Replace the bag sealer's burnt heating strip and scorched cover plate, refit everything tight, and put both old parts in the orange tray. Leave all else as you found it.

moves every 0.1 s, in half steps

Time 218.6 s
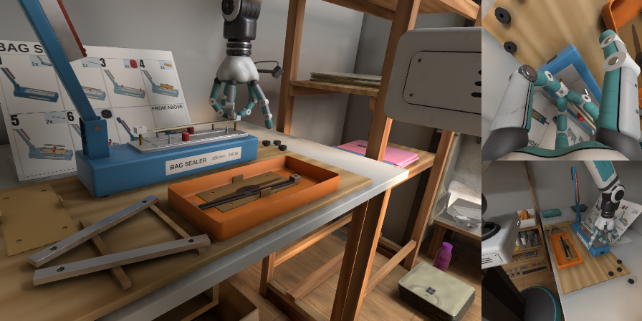C519 R498538432500600500425500434017t500483632i589471645m509514632r491514633l402468641e549404378

R502506500500498502500
R501504498500496500500
R502502500500498500500
R502502500500506500500
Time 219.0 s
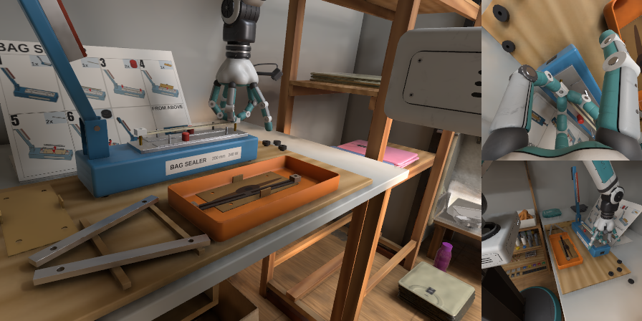C519 R498539432500600500426500433017t500483632i589471645m509514632r491513633l402468641e548405379

R504502499
R504504499500500502500
R504506499
R502506500500498500500
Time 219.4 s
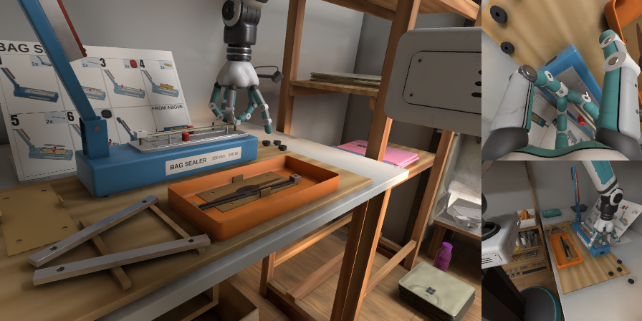C519 R499540432500600500425500434017t500483632i589471645m509514632r491514633l402468641e548405379

R502506500
R502508500
R504508499
R504508499
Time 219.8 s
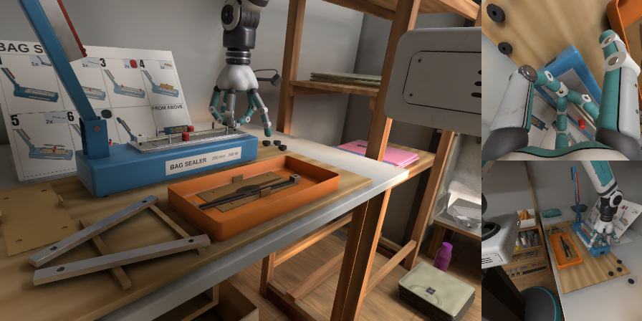C519 R498542432500600500425500433017t500483632i589471645m509514632r491514633l402468641e547407380

R504508499
R502508500r508483484
hold
R502500500
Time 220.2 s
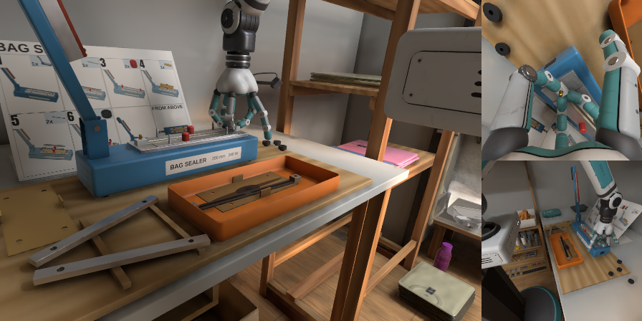C519 R498544432500600500425500433017t500483632i589471645m509514632r490513633l402468641e546408380

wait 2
Rt500509494m495492494r504490493l499500499
Rt500501500m500499500r500499500l499500500
Rt500499500m500501500r500501500
Rm501501500r499501500
Rt500499499r499501499
Rt500499499m501501499l501500501
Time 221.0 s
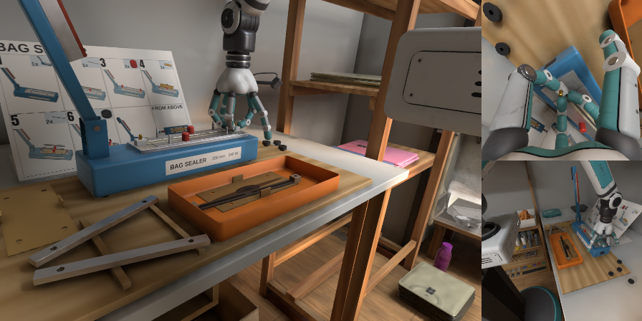C519 R498544432500600500425500433021t500481633i589471645m510515633r489515633l402468641e546408380

Rt500495499i502500499m503504499r497504499l500500501
Rt500495500i512496494m503504500r497504500l493498495
Rt500497500i516495491
Ri515495490l488496490
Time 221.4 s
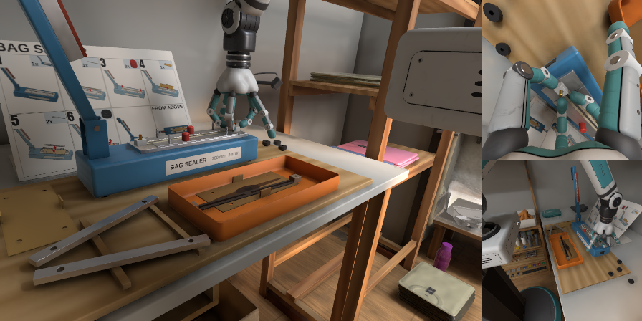C519 R499544432500600500425500433029t500477632i601467639m513518632r487518632l397467638e547408380

R502500500i511497492m501501501l491497493
Ri509497492m501501501
Ri507498494m501501501r499502501l494498495
Rm501501501
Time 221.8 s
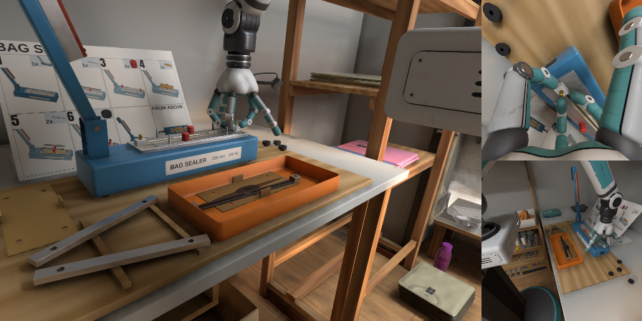C519 R499544432500600500425500433029t500477632i611464631m513518632r487518632l389464631e547408380

R502494500t500501500m500499500r500500501
R502484500t500503499i499500501m498498499r501498499l501500500
R501468498t500506497i494502505m497495497r503496497l503501503
R501448496t500500501i501500499m499500500r501500500l497499497
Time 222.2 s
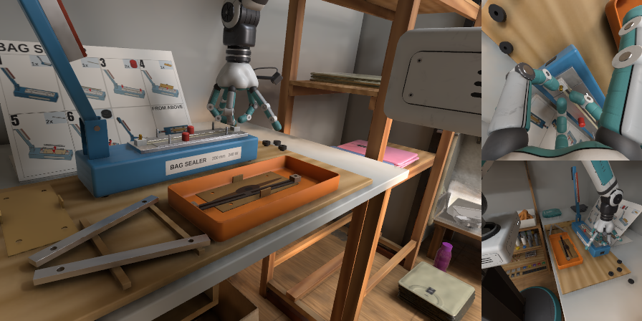C519 R498540432500600500425500433023t500481630i609464632m512516631r488516631l392465633e547406379

R493438487m501501501r499501501l496499496
R479442472
R462458454
R445480435
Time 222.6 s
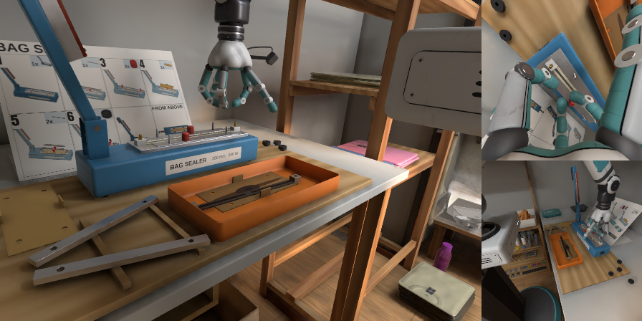C519 R492529425500600500425500433027t500478633i613464629m513517632r487517632l387464629e549400373

R434500423
R430510416
R434512422
R445512433
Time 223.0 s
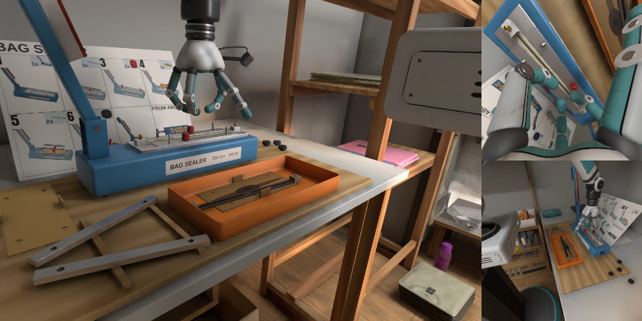C519 R477532408501600500425501433027t500478633i613464629m513517633r487517632l387464629e542401366

R461510450498502500500
R478508468
R490504486
R499502494500500502500
